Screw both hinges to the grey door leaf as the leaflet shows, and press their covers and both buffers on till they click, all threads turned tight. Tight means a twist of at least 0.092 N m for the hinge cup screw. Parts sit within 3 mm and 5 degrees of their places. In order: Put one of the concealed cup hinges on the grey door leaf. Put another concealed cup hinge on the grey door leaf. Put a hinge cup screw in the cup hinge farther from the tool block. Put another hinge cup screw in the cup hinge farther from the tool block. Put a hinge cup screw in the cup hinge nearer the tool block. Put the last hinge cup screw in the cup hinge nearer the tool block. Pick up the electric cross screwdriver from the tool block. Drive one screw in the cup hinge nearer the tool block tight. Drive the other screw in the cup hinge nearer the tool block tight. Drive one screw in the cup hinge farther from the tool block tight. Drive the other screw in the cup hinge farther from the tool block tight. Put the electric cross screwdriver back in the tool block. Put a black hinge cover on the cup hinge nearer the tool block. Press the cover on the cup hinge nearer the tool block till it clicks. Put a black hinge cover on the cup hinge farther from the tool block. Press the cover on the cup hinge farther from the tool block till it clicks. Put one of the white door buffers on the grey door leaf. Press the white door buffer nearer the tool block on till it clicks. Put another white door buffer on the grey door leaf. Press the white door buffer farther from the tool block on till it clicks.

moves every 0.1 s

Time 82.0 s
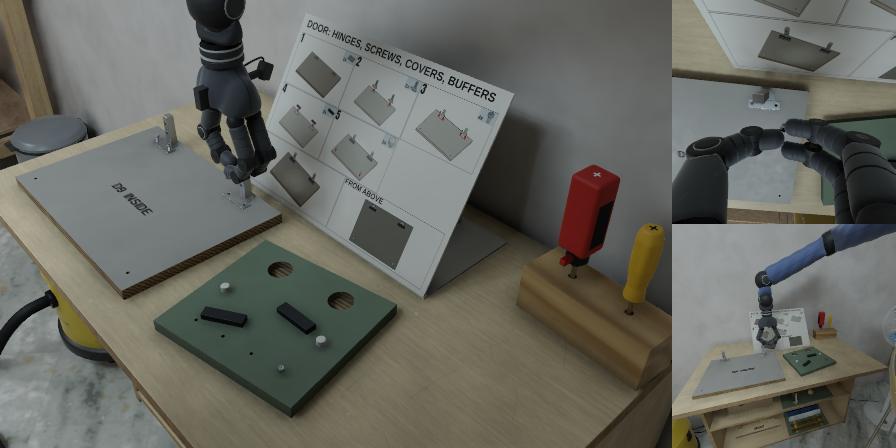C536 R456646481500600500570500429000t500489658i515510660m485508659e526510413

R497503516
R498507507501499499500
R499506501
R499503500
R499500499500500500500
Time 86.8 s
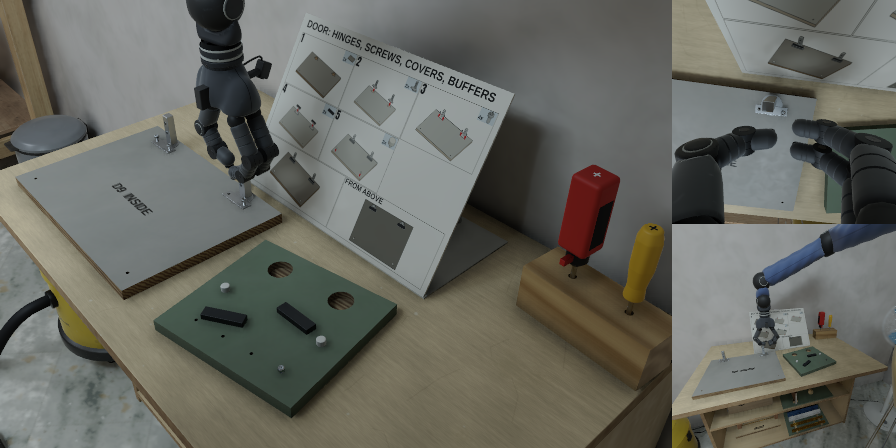C536 R455647483500600501571501430016t500480658i515518660m485519660e524512415

R503495485499506500500
R504499478499510500500
R505502469500513500500
R506502461500516500500e521505478
R507503456500518500500e522506475
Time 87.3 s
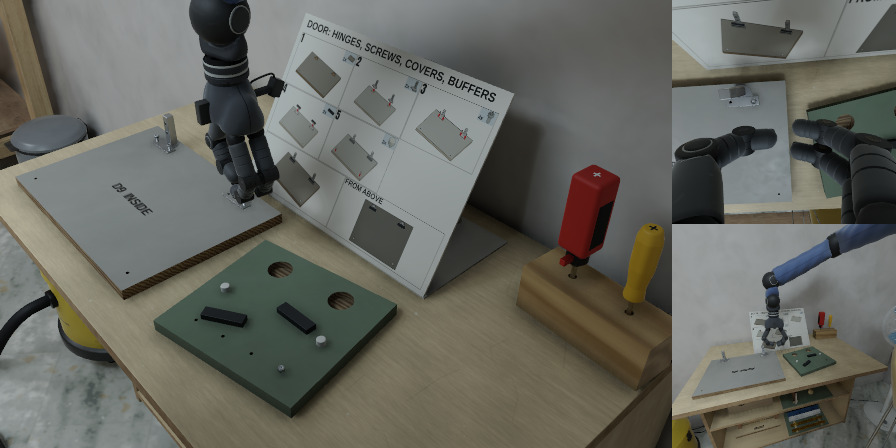C536 R459648468500600501554501416016t500480658i515518660m485519660e532513407

R508503456499519500500e522506473
R509504455499520500500
R509503455499520500500
R509503455499519500500
R508504455499519500500
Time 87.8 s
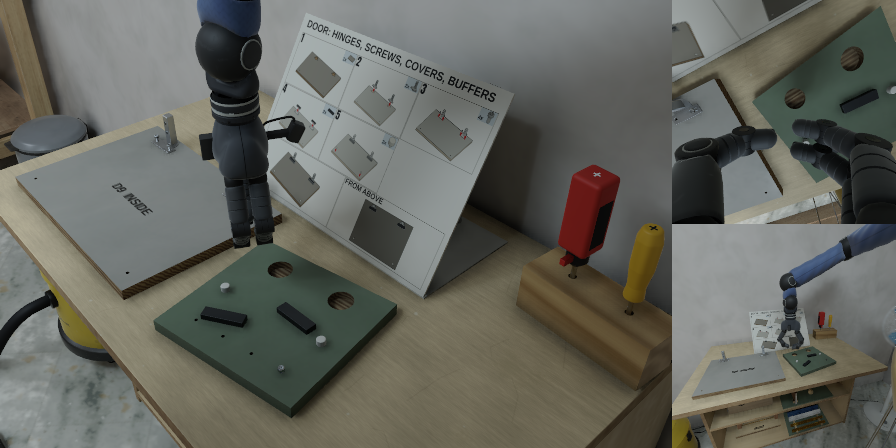C536 R465650445500600501521501402016t500480658i515518660m485519660e544516392

R508504455499519500500e520507467
R508503455500519500500e517505467
R508503455500519500500e517506465
R508504455499520500500e519506463
R509504455499520500500
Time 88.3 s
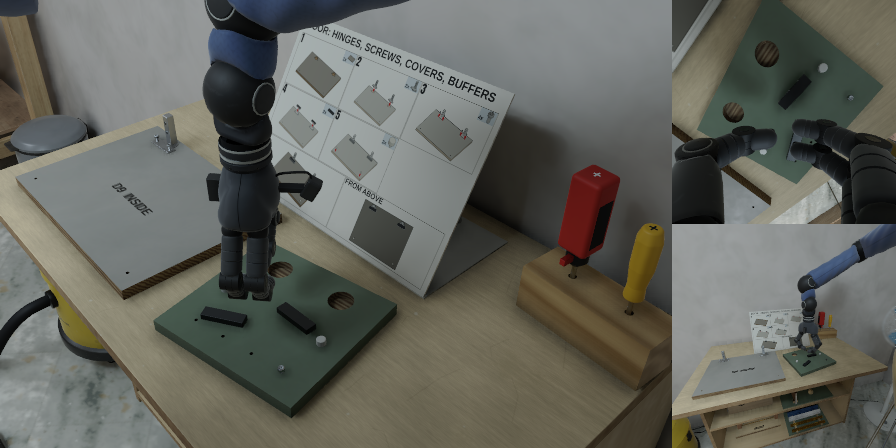C536 R470652421500600501485500401016t500480658i515518660m485519660e553519374

R509503455499519500500
R508503456499518500500
R507503460500517500500
R506503466500515500500
R505503474500511500500e508501472
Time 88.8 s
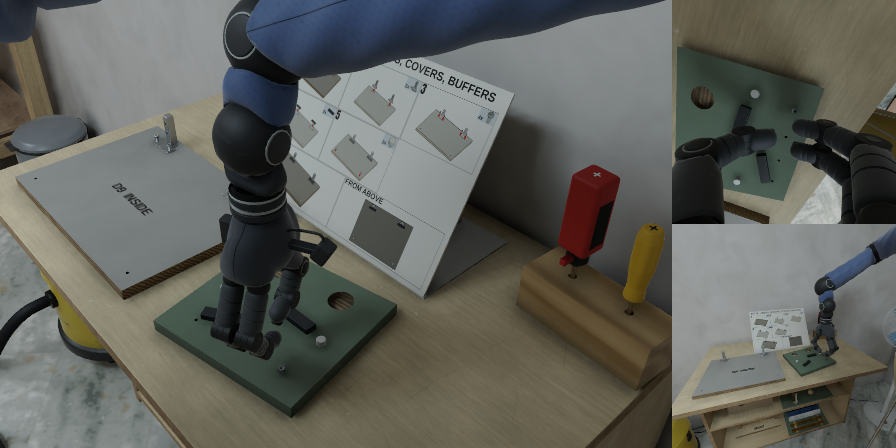C536 R475655401499600501455500411016t500480658i515518660m485519660e561523355

R503505483499507500500
R500508491499504500500
R499508496
R499505499
hold
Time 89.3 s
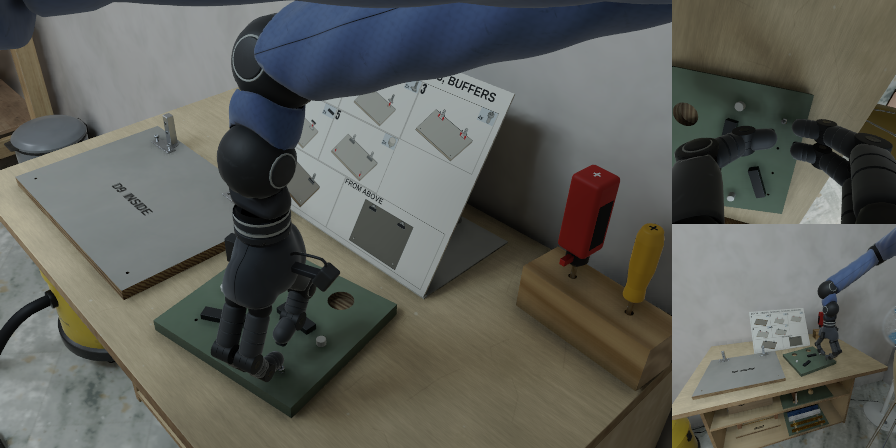C536 R476658398499600500451499413016t500480658i515518660m485519660e561524351

R499499499
hold
hold
hold
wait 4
R498502500
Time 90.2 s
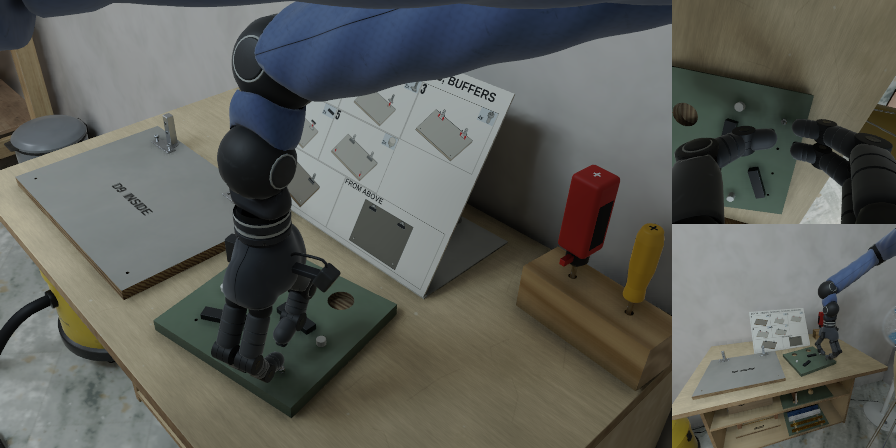C536 R476658398499600500451500413016t500480658i515518660m485519660e561525351

R498507500
R499511500501500499500
R499513499
R498511499
R498508499
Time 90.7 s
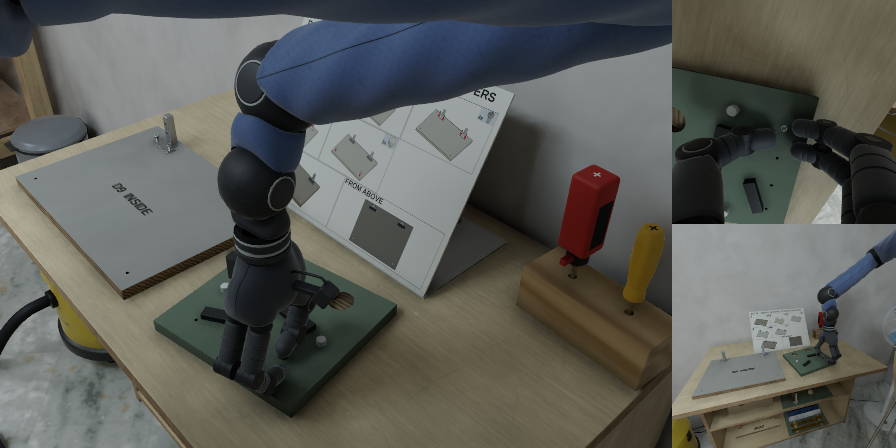C536 R476665398500600501451500413016t500480658i515518660m485519660e561528352

R499504499
R499501499
hold
R498499500
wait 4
Rt500505500i500495500m500496500
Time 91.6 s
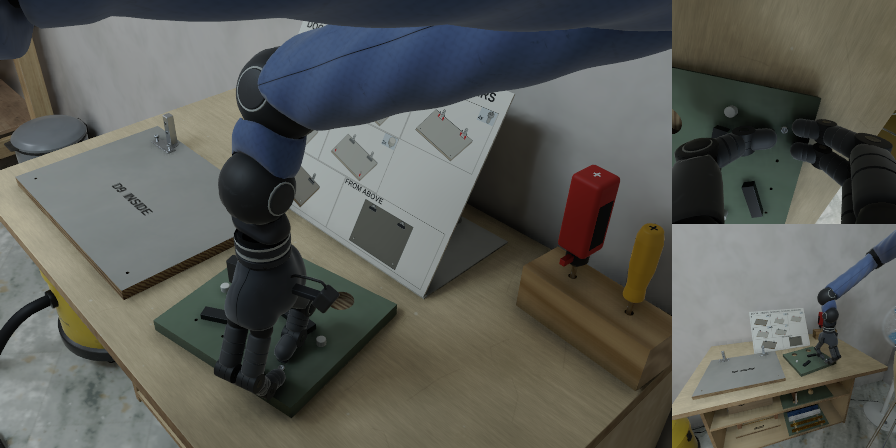C536 R476666398500600501451501413016t500480658i515518660m485519660e561529352

hold
Rm500496500
Rt500503500i500495500m500496500
Rt500503500i500495500m500496500
Ri500495500m500496500
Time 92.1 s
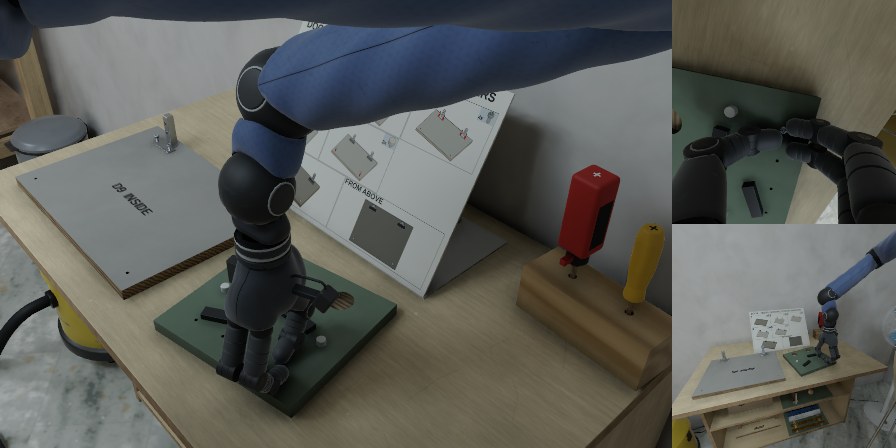C536 R476666398500600501451501413002t500487658i515511660m485512660e561529352

Rt500503500i500495500m500496500
Rt500499500i500501500m500496500
Rt500499500i500499500m500499500
Rt500500499i500499499m500501500
R499499499
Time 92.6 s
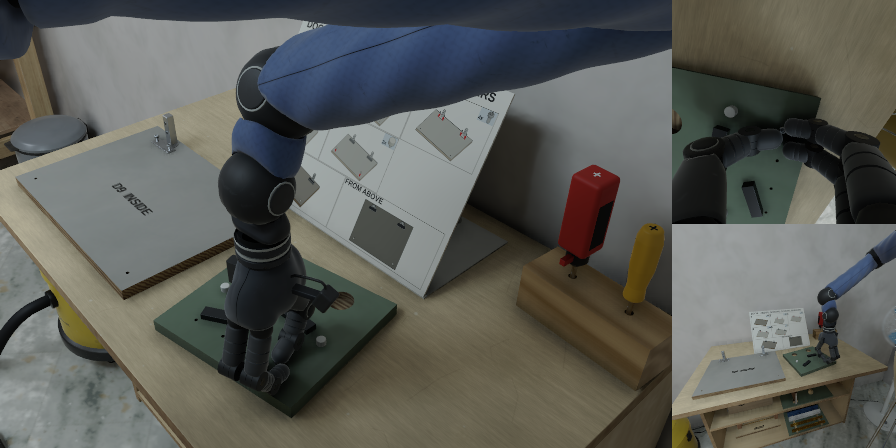C536 R476666398500600501451501413000t500487658i515509660m485510660e561529352

Rm500501500
Rt500501500
hold
hold
R498494500
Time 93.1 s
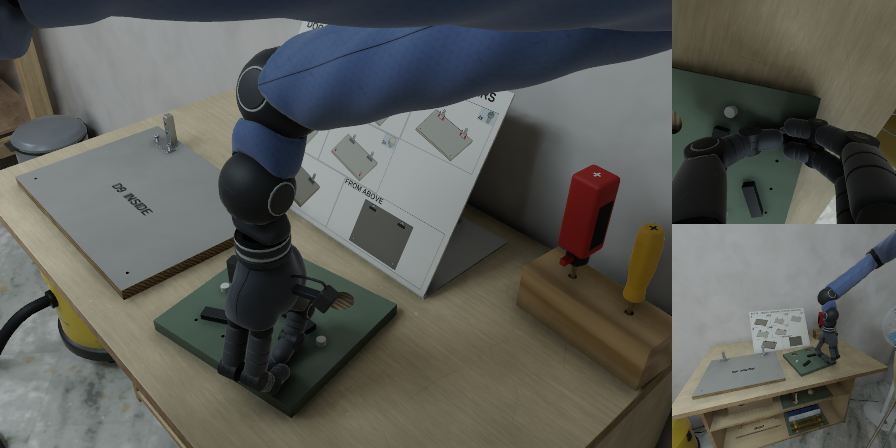C536 R476666398500600501451501413000t500487658i515509660m485510660e561529352

R499489500
R499484500
R498482501
R496483508e500488505
R494487517
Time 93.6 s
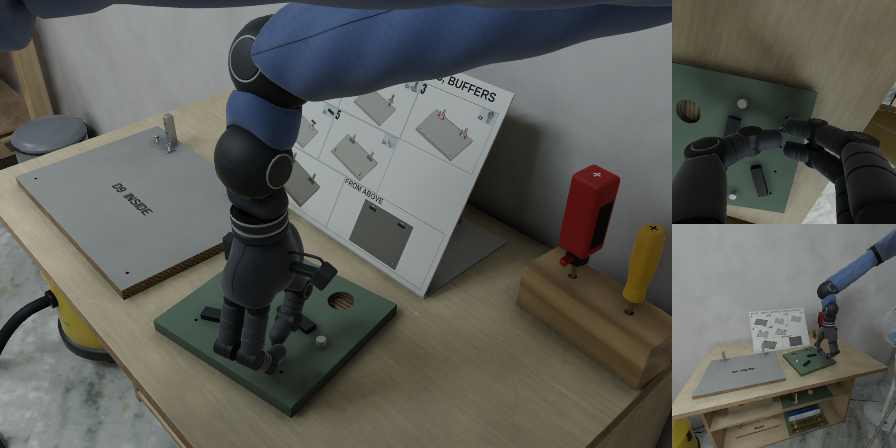C536 R475658400500600501451501413000t500487658i515509660m485510660e561525353

R490490531500501499500
R487492542
R485493548500501500500
R485492551500501500500e483496541
R485492552500502500500e482495541
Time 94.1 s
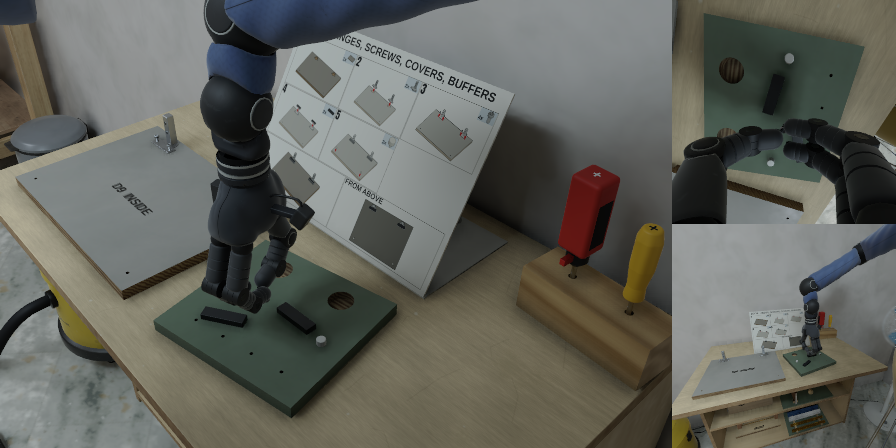C536 R469655423500600501449501414000t500487658i515509660m485510660e554523372

R484491553e481494540
R484492552501501500500e480497537
R484491552501501500500e479496536
R484492552501502500500e477497536
R485492553
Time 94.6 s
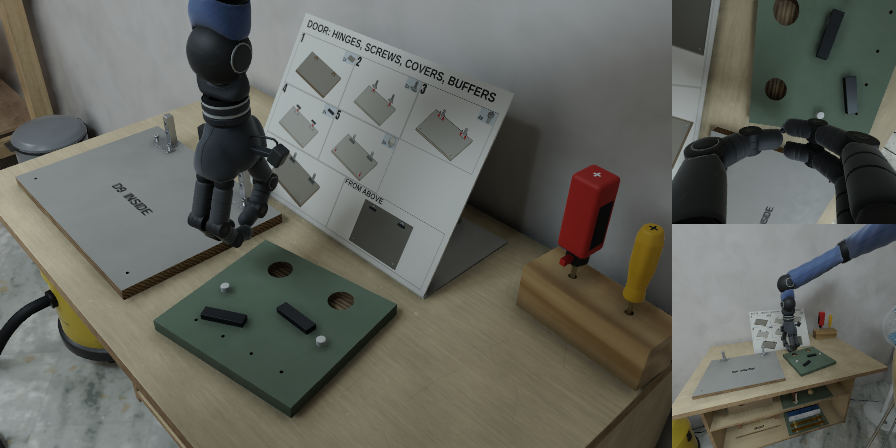C536 R460651451500600500447500415000t500487658i515509660m485510660e542520394

R485492553501501500500
R484491552500501500500
R484491552500502499500
R484492552501502499500e472498532
R485492550e472497530
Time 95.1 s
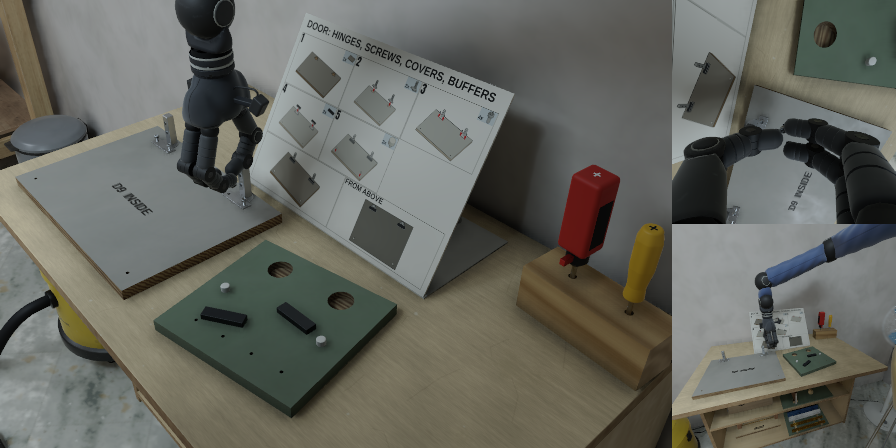C536 R452648479500600500445500417000t500487658i515509660m485510660e527519412

R486492547501501500500e473498527
R488494539e477501522
R491498529e482502516
R494504516
R497506507
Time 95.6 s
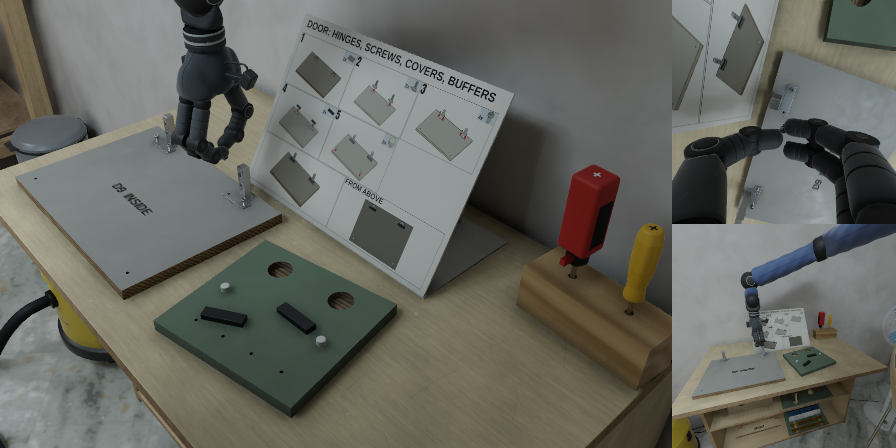C536 R447648495500600500444500417000t500487658i515509660m485510660e516518422

R499506500501501499500
R499502500
R498500499501500500500
hold
hold
